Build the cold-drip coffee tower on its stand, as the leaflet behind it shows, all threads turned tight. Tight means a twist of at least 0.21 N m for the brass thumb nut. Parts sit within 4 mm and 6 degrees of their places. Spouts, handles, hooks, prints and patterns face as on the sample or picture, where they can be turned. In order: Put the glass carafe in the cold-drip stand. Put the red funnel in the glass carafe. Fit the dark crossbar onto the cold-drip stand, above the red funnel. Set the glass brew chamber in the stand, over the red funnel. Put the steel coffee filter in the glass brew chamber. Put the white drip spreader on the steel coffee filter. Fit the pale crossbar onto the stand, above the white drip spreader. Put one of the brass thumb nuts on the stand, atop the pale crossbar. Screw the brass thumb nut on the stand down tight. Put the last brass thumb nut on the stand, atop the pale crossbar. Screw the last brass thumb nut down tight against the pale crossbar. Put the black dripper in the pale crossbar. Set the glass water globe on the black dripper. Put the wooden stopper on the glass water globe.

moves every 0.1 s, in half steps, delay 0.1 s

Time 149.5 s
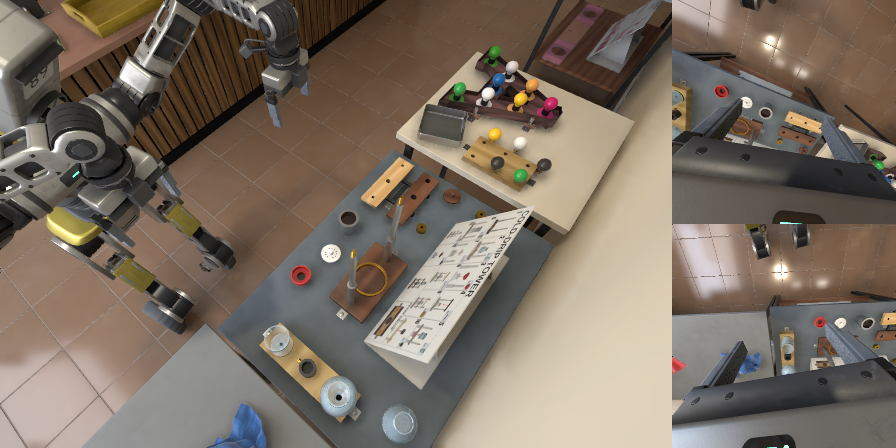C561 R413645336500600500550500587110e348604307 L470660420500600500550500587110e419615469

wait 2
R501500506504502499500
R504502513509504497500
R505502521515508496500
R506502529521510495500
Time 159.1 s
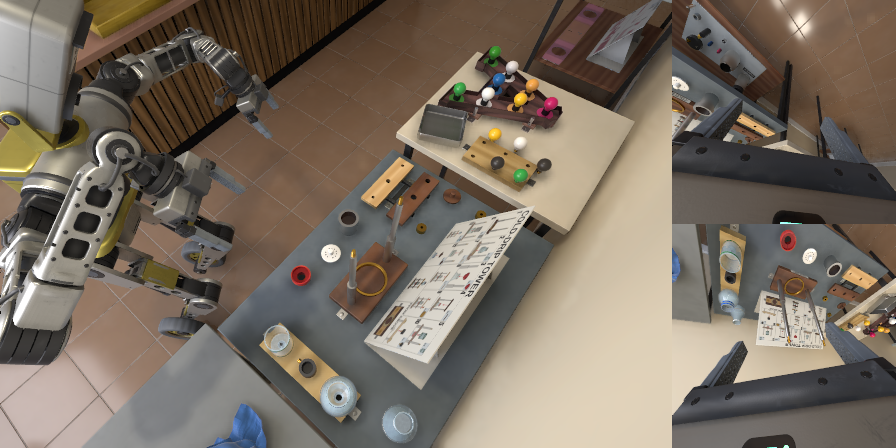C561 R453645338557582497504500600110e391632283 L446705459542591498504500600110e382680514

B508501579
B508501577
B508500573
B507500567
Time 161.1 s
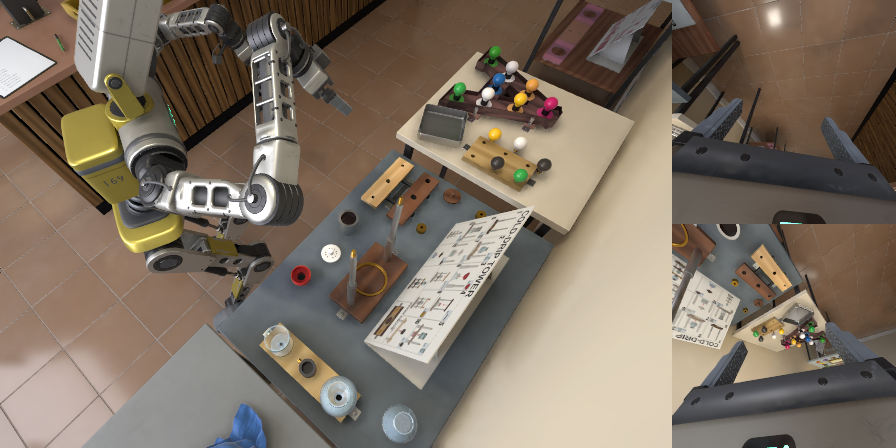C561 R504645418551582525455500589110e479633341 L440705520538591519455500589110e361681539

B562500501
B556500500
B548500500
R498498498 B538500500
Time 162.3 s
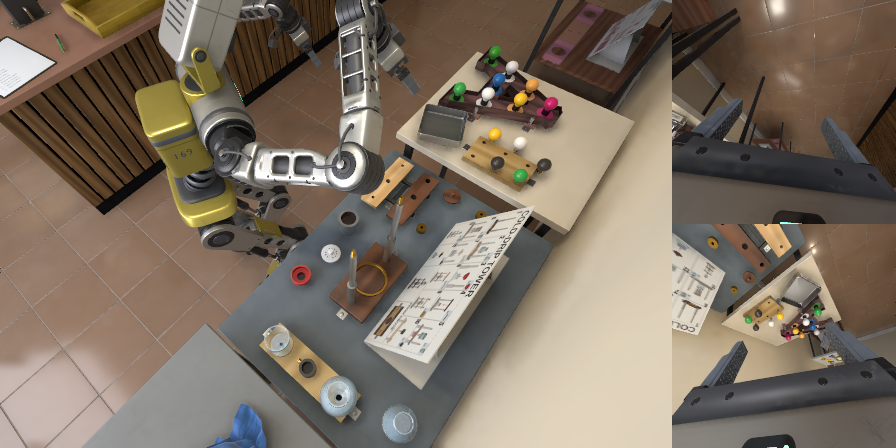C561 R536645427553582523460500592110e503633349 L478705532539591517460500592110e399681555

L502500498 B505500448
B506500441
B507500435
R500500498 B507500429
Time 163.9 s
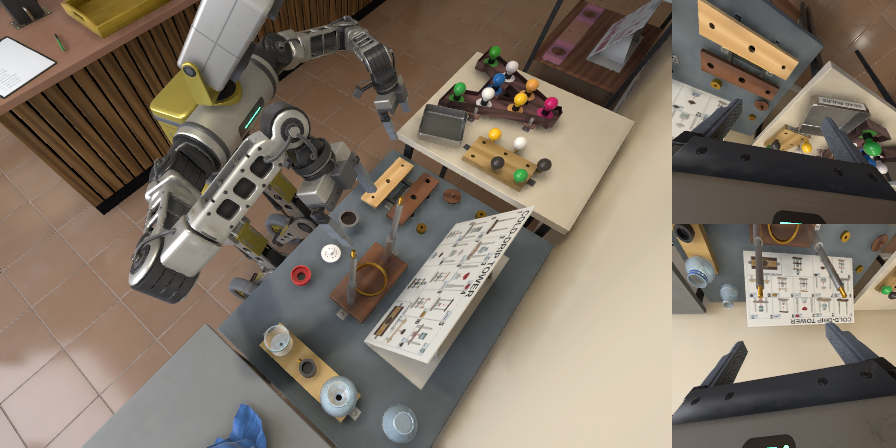C561 R505645331552582475543500590110e423633304 L546706444538591482543500590110e511681517

B505500451
R502500500 B504500459
R502500502 L500500502 B503500468
B502500477
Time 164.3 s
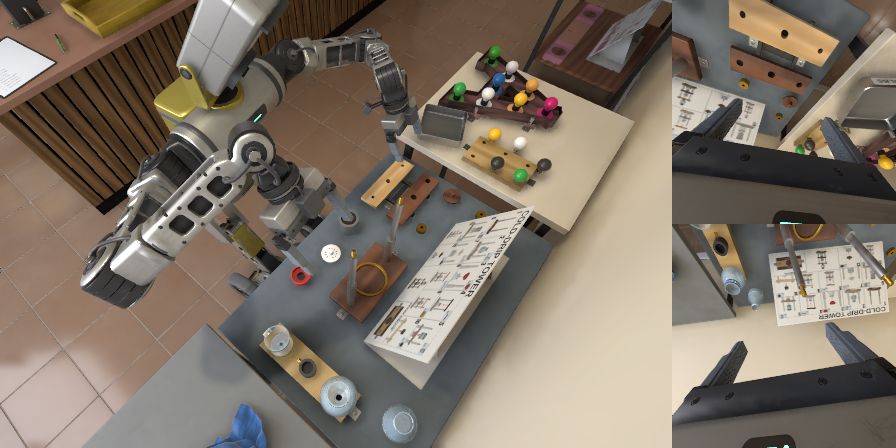C561 R492645319548582468555500584110e410633304 L549705425535591477555500584110e524681504

L500500502 B501500487
R502500502
hold
hold
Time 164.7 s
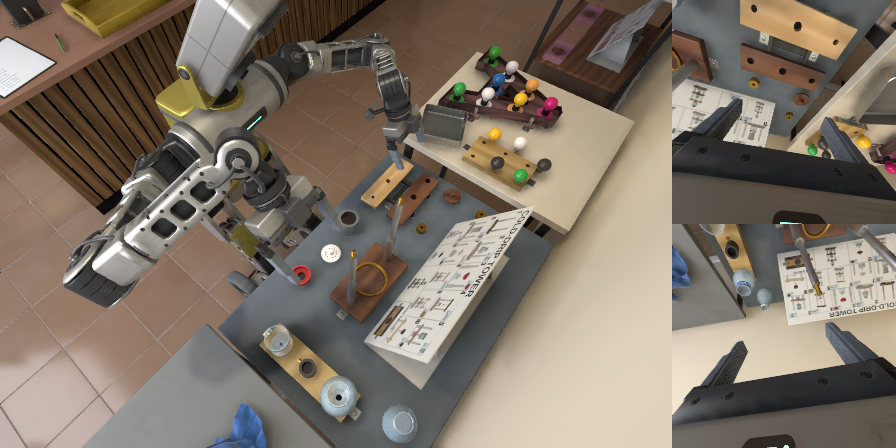C561 R489645317547582467558500582110e407633304 L549705421535591476558500582110e526681502

hold
R505506493 L491496493502502502491
R511516483500500500493 L483494481503506505473
R521536467498502498500 L465498464505508507500
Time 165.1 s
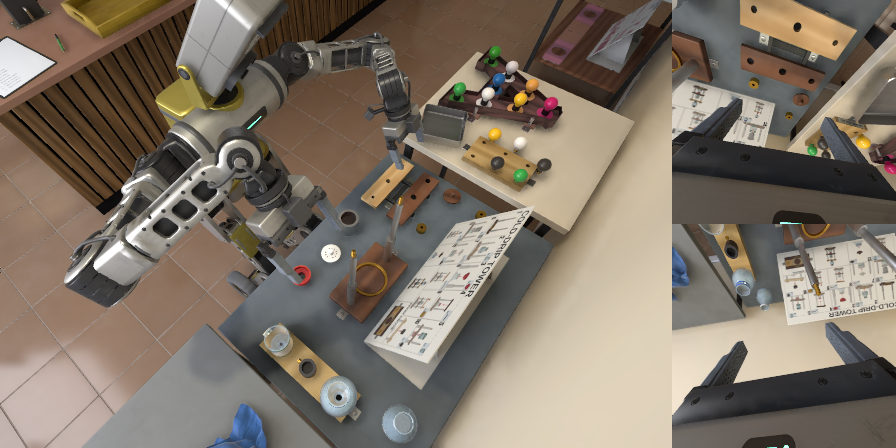C561 R490646316547582467558500582110e408634304 L548705420533591476558500581095e527682499

R530552454495506493487 L453502454507510507497
R535566445495506493500 L458506459507510507500
R538574441497506493481 L474508474503508505500e511502467
R540578439495506493500 L490506488502504502500e506494491
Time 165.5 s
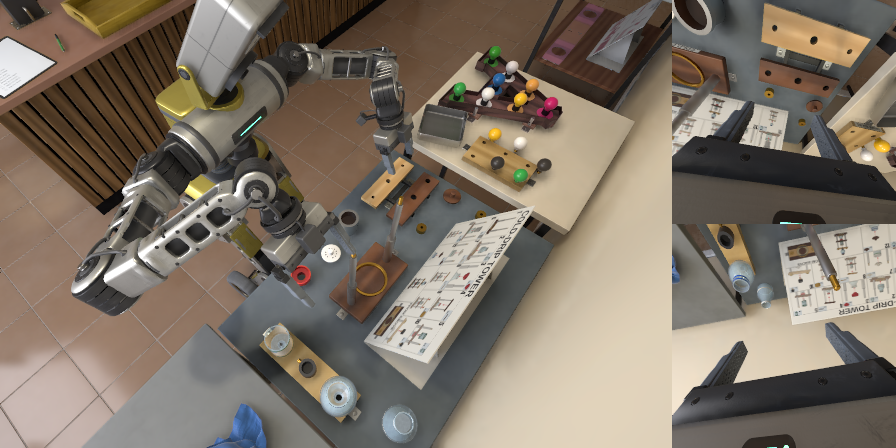C561 R496655307548580463560500580110e408639302 L541705413528593478563499577080e531685490

R540578438495506493486 L496502497
R540578438495506493500
R540578438495506493494
R540578438493506493500e515532496
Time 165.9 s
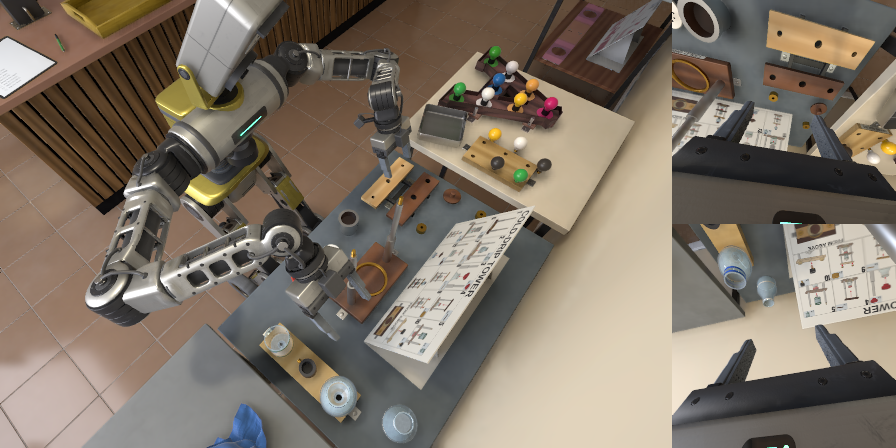C561 R504672294550576459564500577084e409647300 L539706411527594478565499576080e531684489

R540576438493506493493e516526499
R540576439495506493500
R540576438495506493496
R540576438495506493500
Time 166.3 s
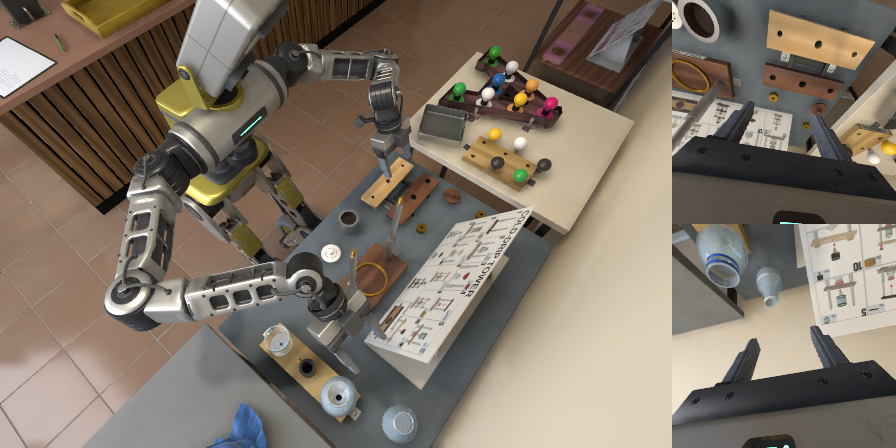C561 R514691279552572453567500574067e415656299 L539706411527594478565499576080e531684489

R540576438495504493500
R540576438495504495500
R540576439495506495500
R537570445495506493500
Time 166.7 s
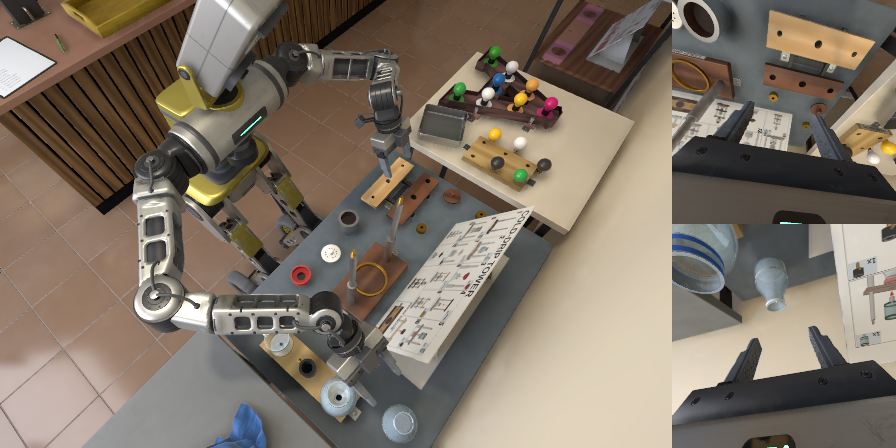C561 R521705268552568449570500572067e421662300 L539706411527594478565499576080e531684489

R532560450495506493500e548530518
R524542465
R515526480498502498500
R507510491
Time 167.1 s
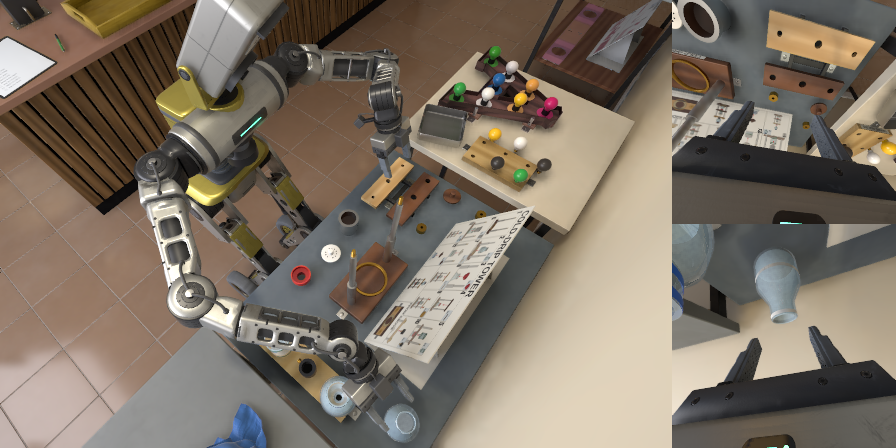C561 R528719257553565445572500569067e430669304 L539706411527594478565499576080e531685488

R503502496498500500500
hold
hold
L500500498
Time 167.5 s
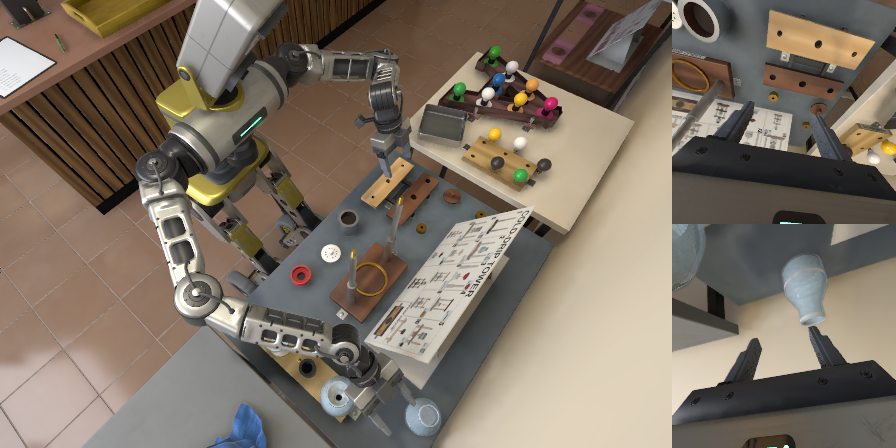C561 R529720256553564444572500569067e431670305 L539706411527594478565500576080e531685488

R496500497 L501500496 B500500502
R491500494 L499500494 B500500506
R489500492500502500500 L499500494500502502500 B500500511
R485500492500504500500 L500500490 B500500514
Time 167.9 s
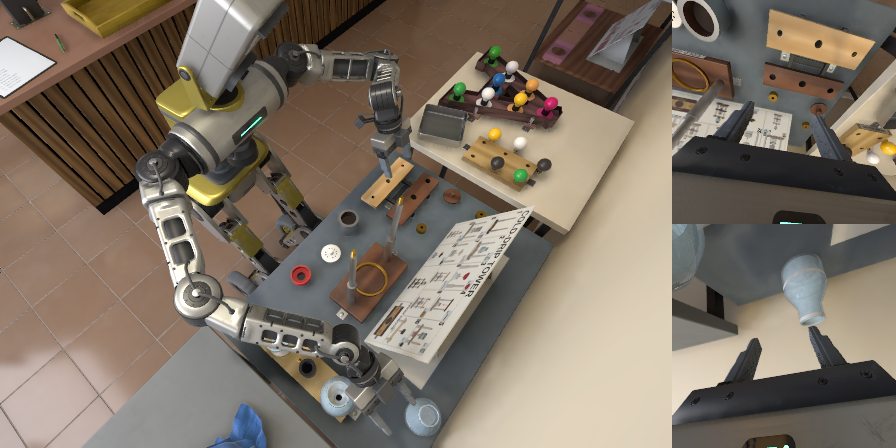C561 R530720257553564445572500570067e432670304 L539706412527594478564500577080e531685489

R480500489500504500500 L498500486500504500500 B500500517
R473500481500504500500 L497500481500506498500 B500500519
R467500479500506500500 L498500477500506500500 B500500521
R461500476500508500500 L498500473500506500500 B500500521
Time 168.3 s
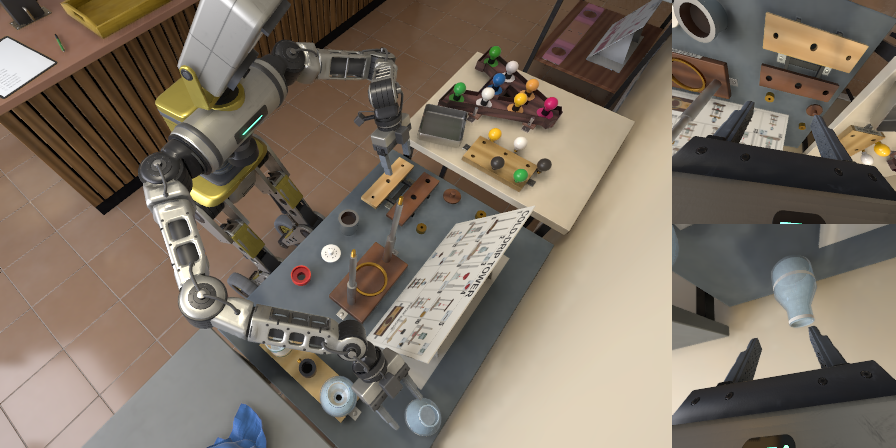C561 R533720259555564446570500571067e434670304 L540706414527594479563500578080e529685491

R460500473500508500500 L496500471500506500500 B500500521
R458500473500506500500 L496500471500508500500 B500500519
R458500473500506500500 L496500471500508500500 B500500517
R460500473500508500500e469492489 L496500473500506500500 B500500514
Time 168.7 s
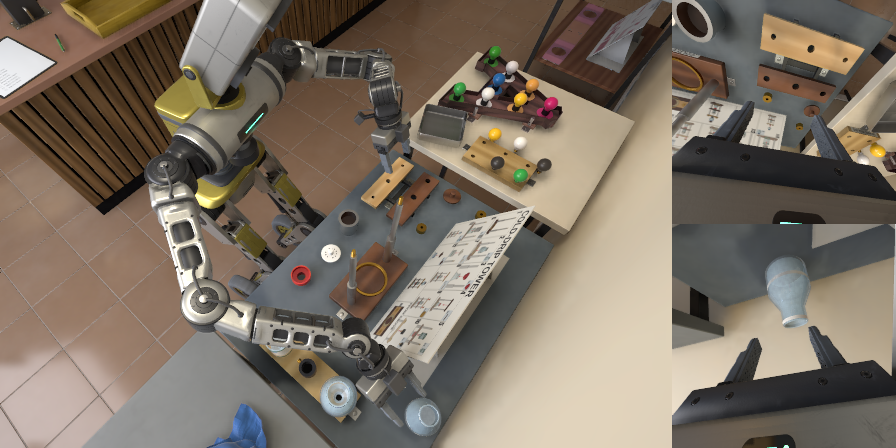C561 R535720260555564446570500572067e435670301 L540706415527594479562500579080e526687491

R465500476e475490490 L498500475500506500500 B500500511
R471500479500504500500 L499500480500506500500 B500500507
R474502484502504500500 L499500482500504500500
R478500486502504500500 L499500484500504500500
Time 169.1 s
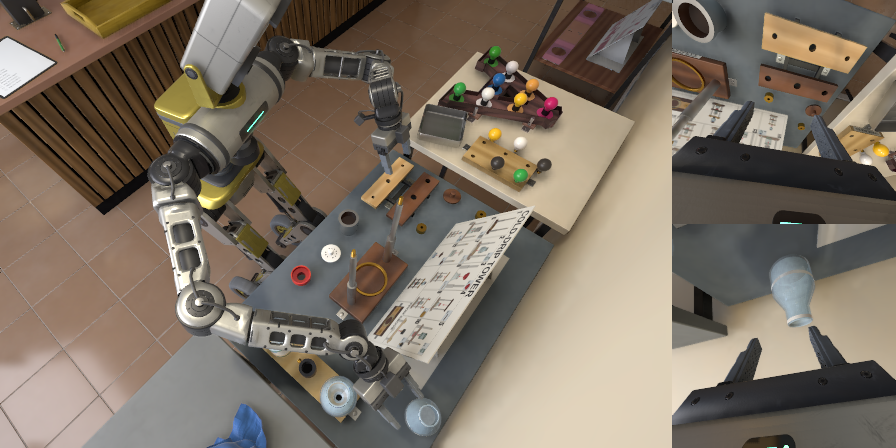C561 R533720259555564446570500571067e434669300 L540706414527594479563500578080e526687490

R483500489500504500500 L498500488
R489500492 L499500494
R496500497
hold
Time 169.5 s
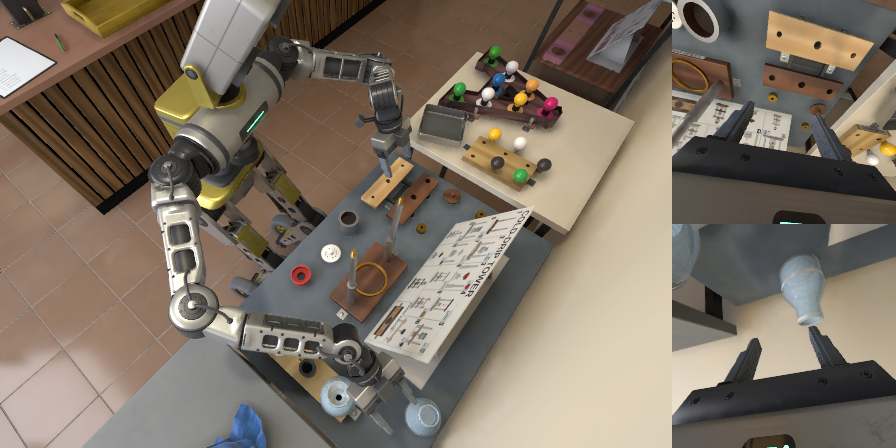C561 R529720256553564445572500569067e431669299 L539706412526594479564500577080e526687488

hold
hold
R502498500500496500500
R506494501500492500500
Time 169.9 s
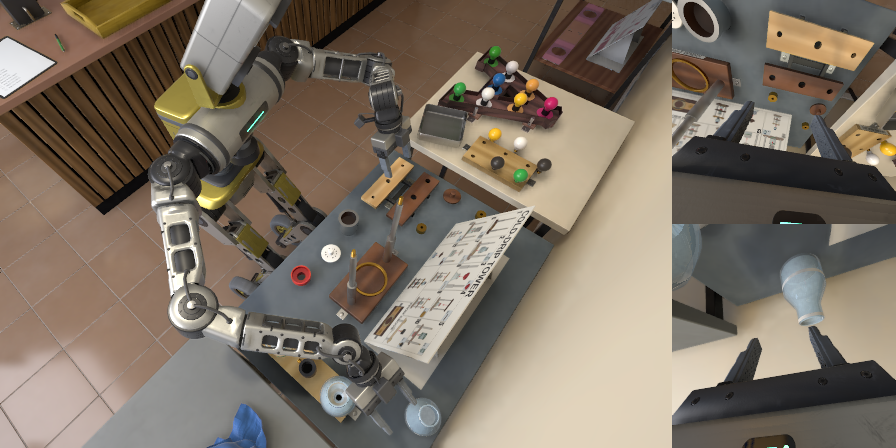C561 R529720257553564445572500570067e431669299 L539706411526594478564500577080e526687488

R514494498500486500500
R524500500500478500500
R536502504500470500500
R541502507500468500500
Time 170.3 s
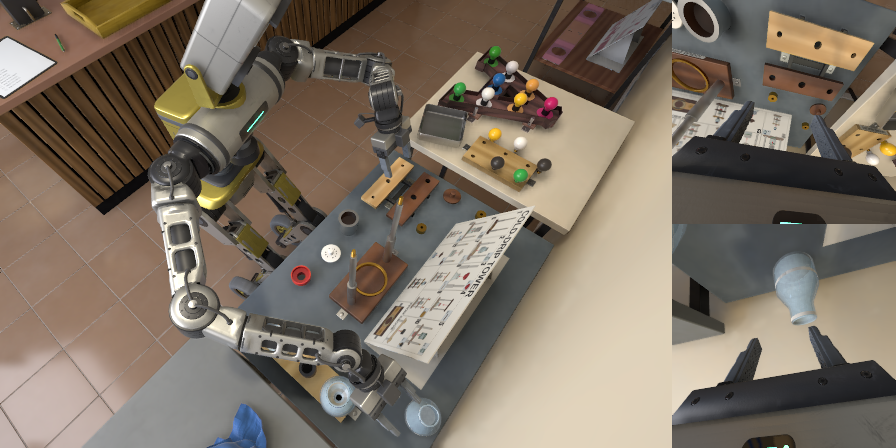C561 R533719257560564452562500578067e431668299 L539706412526594478564500577080e526687488

R537498508500470500500
R531498509500474500500
R521502507500480500500
R515506504500488500500
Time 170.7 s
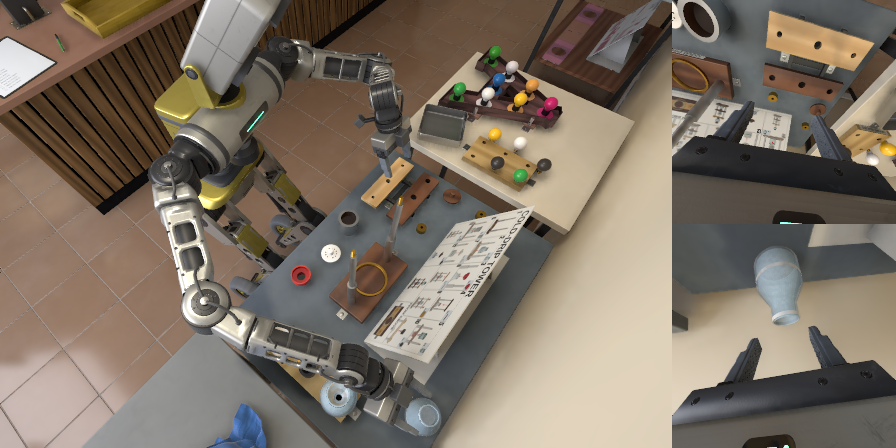C561 R541719258569564467544500590067e437670301 L539706412526594478564500577080e526687488

R508504501
hold
hold
R502506498
R505512497500500500497
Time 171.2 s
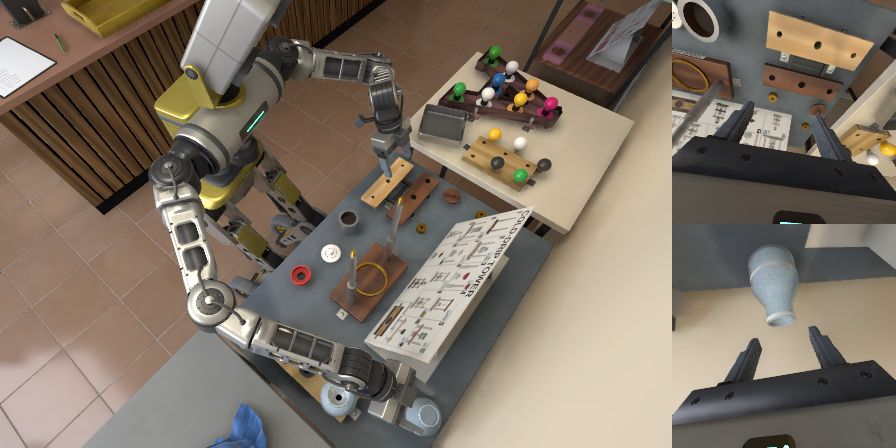C561 R542720259570564468542500591067e438671302 L539706412526594478564500577080e526687488

R511524496
R515534494
R517538493
R515536492
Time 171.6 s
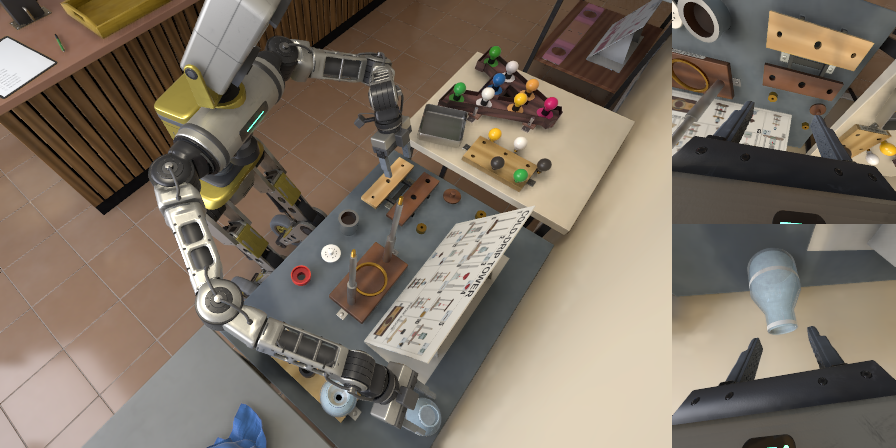C561 R545726258570564468542500591064e443675305 L539706412526594479564500577080e526687488

R513526494
R509518497498500500497
R502508498498500500497
hold
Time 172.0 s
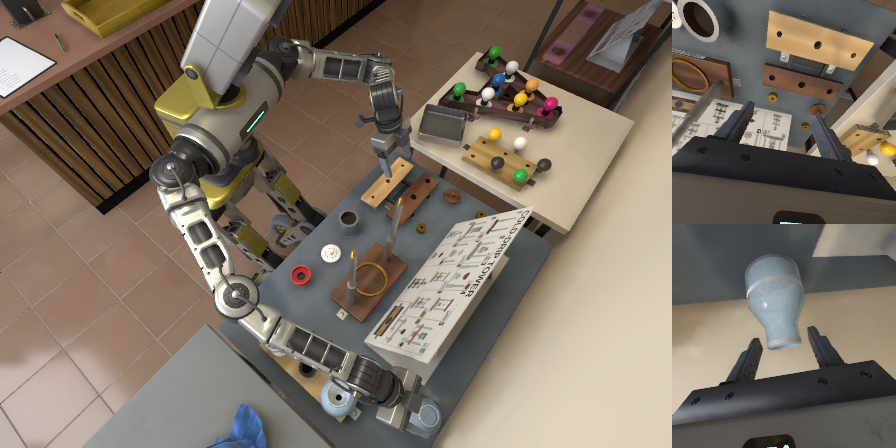C561 R547731257570564468542500591061e447678308 L539706412526594478564500577080e526687488

hold
R500500498500500500460
R500500498500500500460
R500500500500500500490
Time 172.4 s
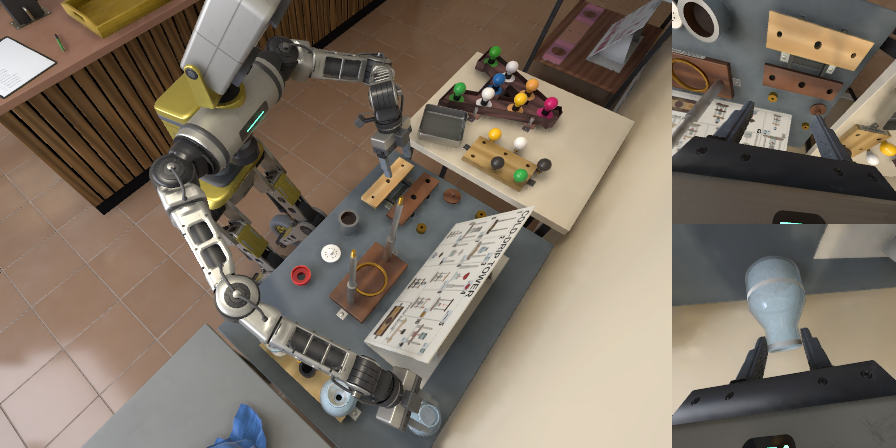C561 R547731256570564468542500591043e447678308 L539706412526594478564500577080e526687488

R500500502500500500490
R500500500500500500490
hold
hold
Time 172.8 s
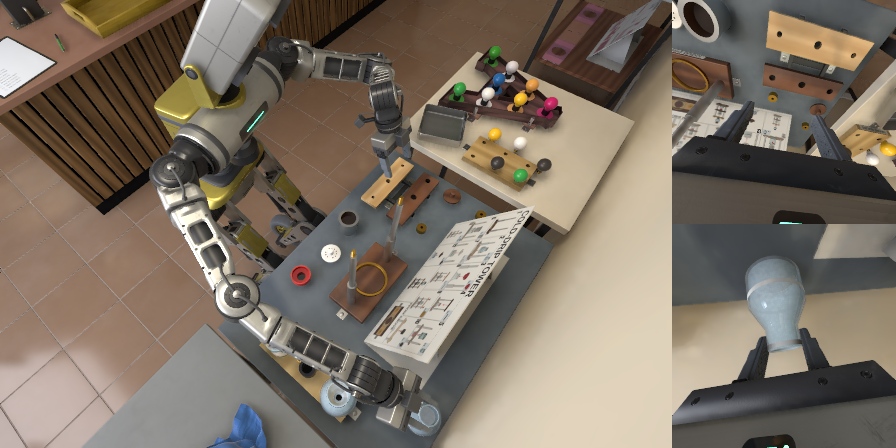C561 R547731256570564468542500591043e447678308 L539706412526594478564500577080e526687488

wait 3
R502486500
R500470500
R498438500e485462481
R494414499e479450476
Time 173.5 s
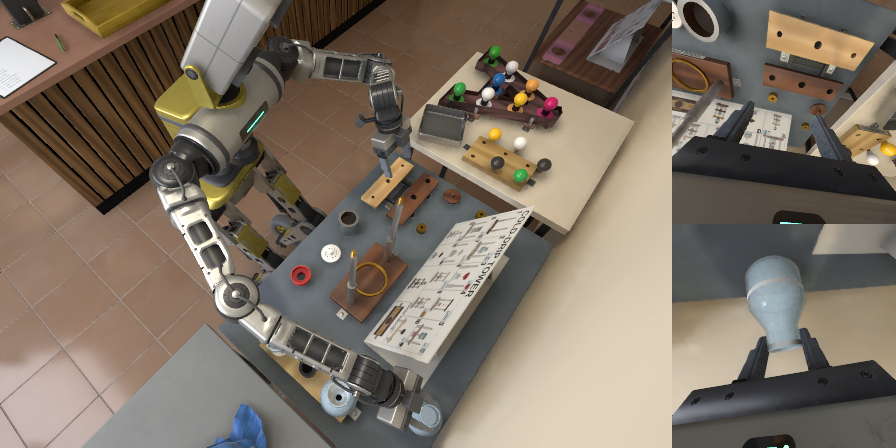C561 R547727256569565468542500591043e446674306 L539706411526594479564500577080e526687488

R492394497e475446478
R485390494e473448480
R478388488e470450483 Le500498502
R470388485e466456485
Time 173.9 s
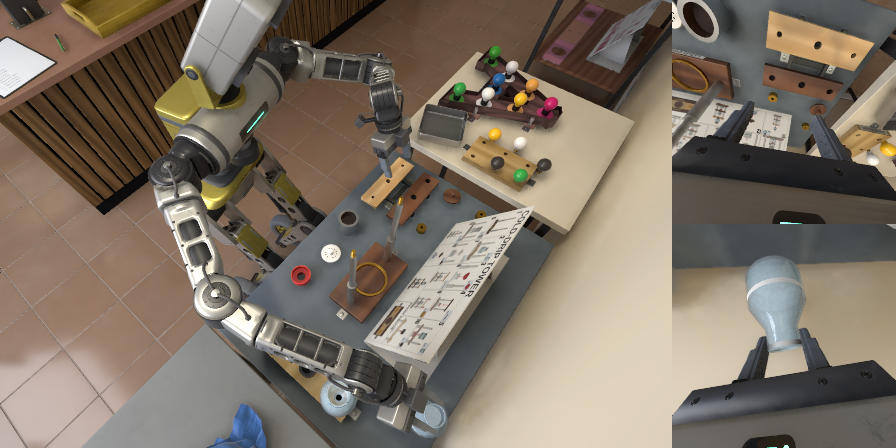C561 R545705255569564468542500591043e440663302 L539706411526594478564500577080e526687488

R462396482e464460486
R453398478e462460486
R444404481e454464487
R438410492e443470487
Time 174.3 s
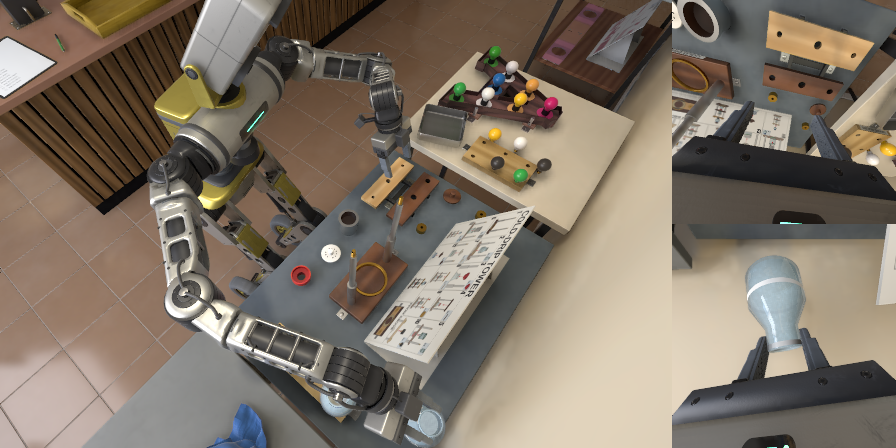C561 R536683251569564468542500591043e431655299 L539706412526594479564500577080e526687488

R443422525e435472488
R454434564
R471452593
R483466605
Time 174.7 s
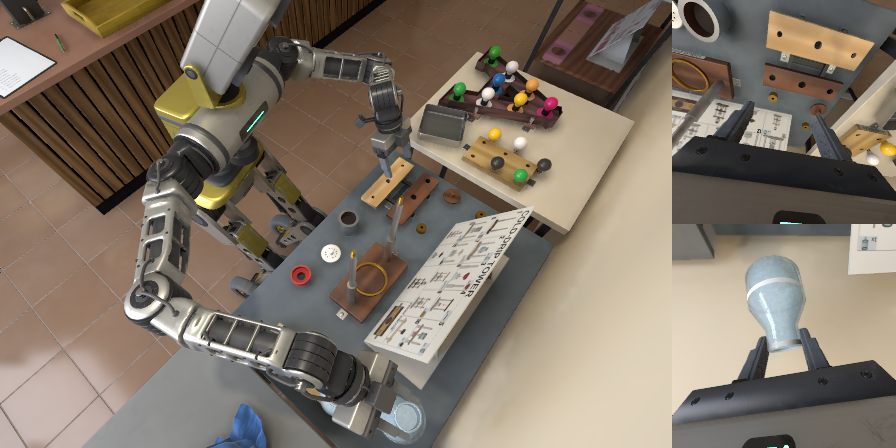C561 R525669257570564468542500591043e421650297 L539706411526594478564500577080e526687488

R492480612
R496486615
R502492616e499482504
R504494616e513478506
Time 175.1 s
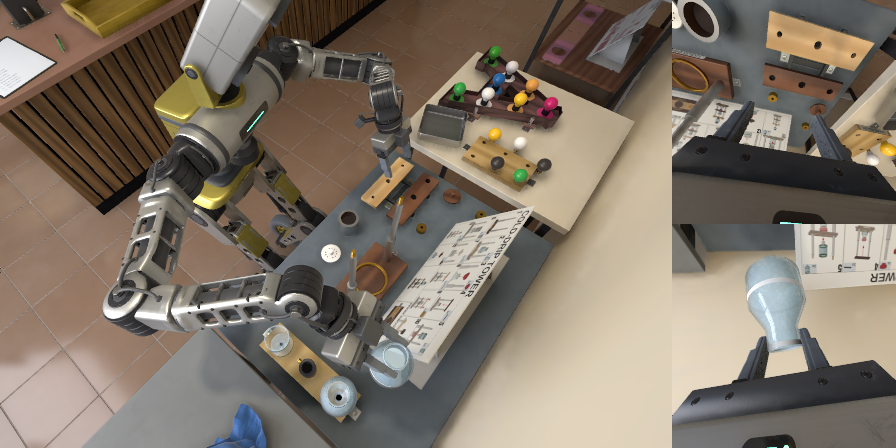C561 R522663282570564467542500591043e415648297 L539706412526594479564500577080e526687488

R506498616
R506500616
R506504614
R504506614
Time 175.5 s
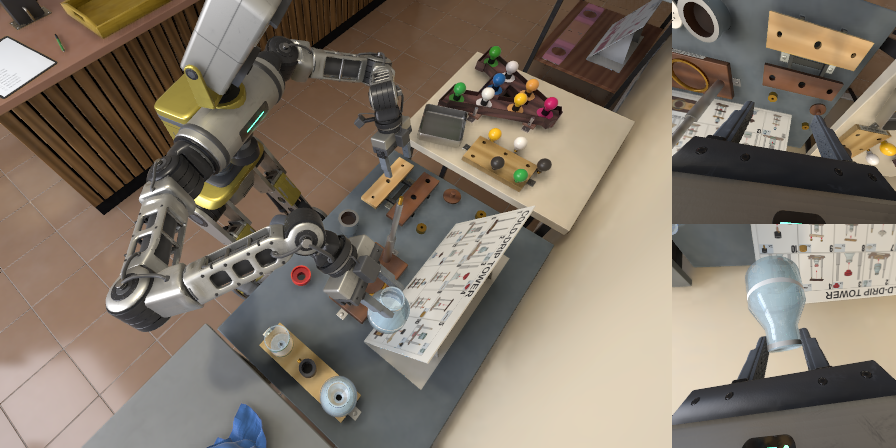C561 R523663307570564468542500591043e421644298 L539706411526594479564500577080e526687488

R503512612e550474518
R503516612
R499528607
R497544599
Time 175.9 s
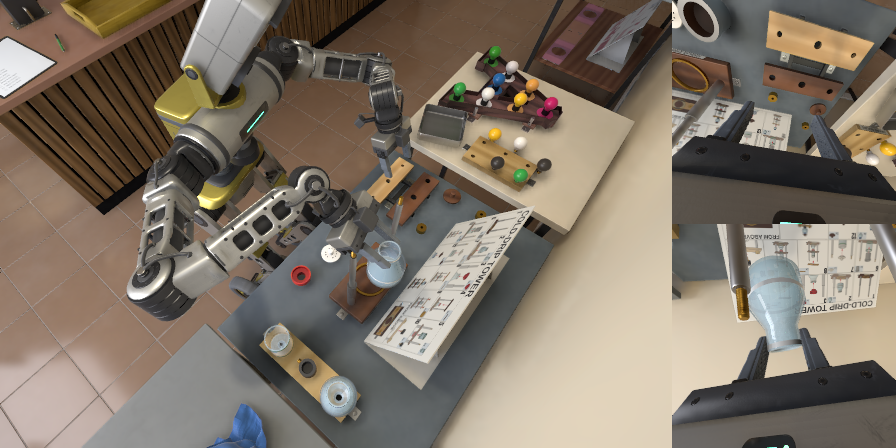C561 R524666331570564468542501591043e433640302 L539706412526594479564500577080e526687488

R491570569
R486592538e528528504
R484608514e515542496
R487610504502500500500e507548491
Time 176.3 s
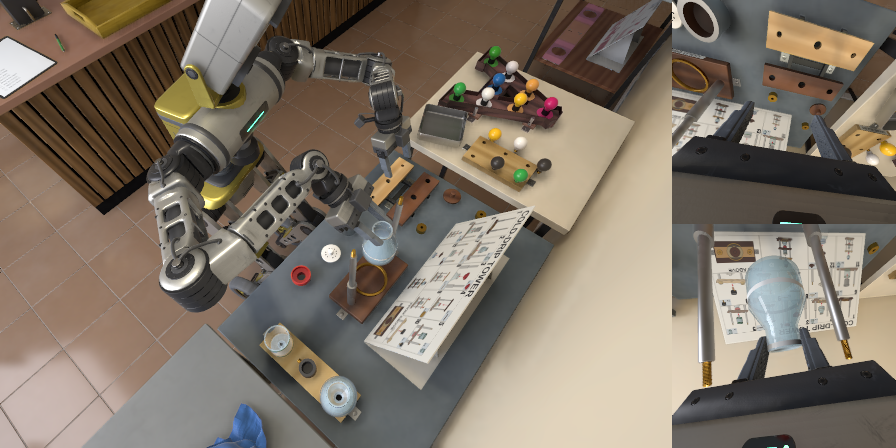C561 R522682343570564468542500591043e440645304 L539706411526594479564500577080e526687488

R490612498e511556496
R492610497e509558495
R494604499e510556500
R496592499e514546504
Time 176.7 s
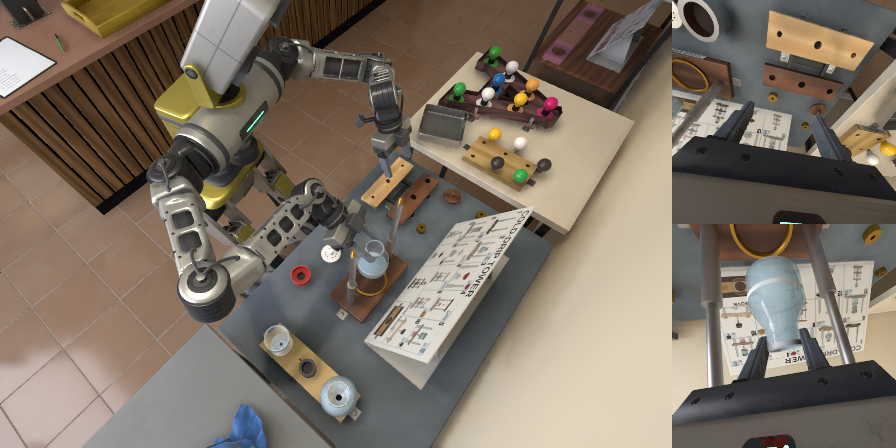C561 R520704343570564468542500591043e441654303 L539706411526594478564500577080e526687488

R498564500e510536504
R498538500e504522503
R498520500
hold
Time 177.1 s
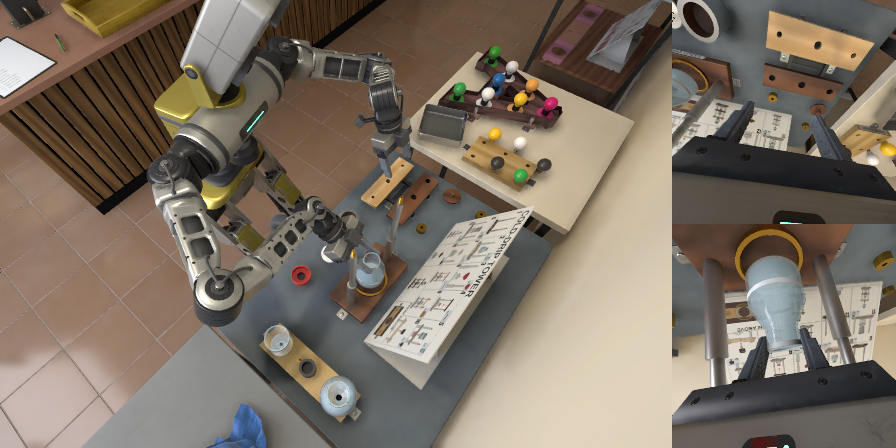C561 R519719343570564468542500591043e443663303 L539706412526594479564500577080e526687488

hold
hold
R502504500498500498500
R502510500
R500516500498500498500
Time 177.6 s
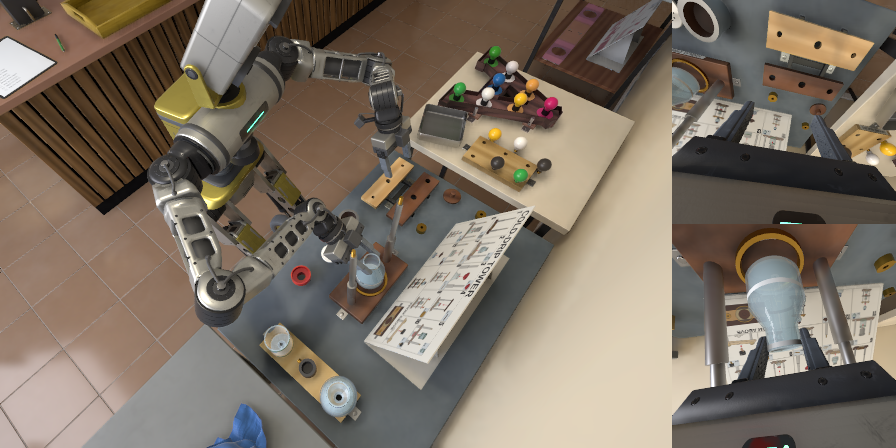C561 R520720343570564468542500591043e443663303 L539706412526594478564500577080e526687488

R500516500498500498500
R500514500
R500512500
R500512500
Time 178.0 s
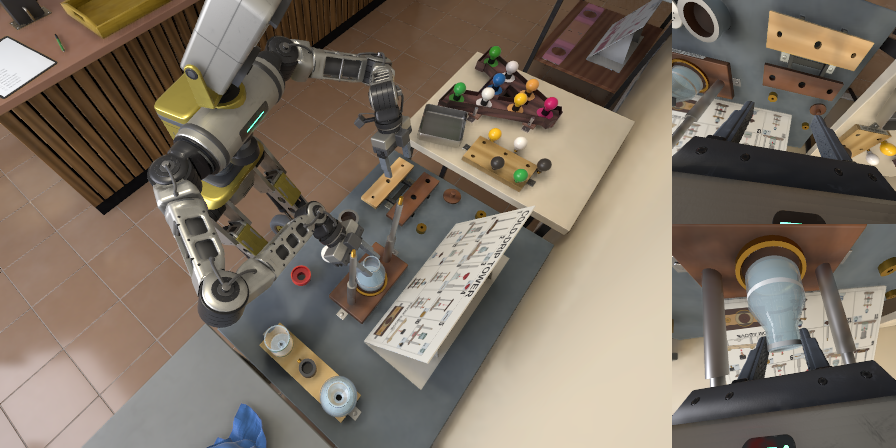C561 R520723343571563467542500591043e444666304 L539706411526594478564500577080e526687488

R500510500
R500506500
hold
hold
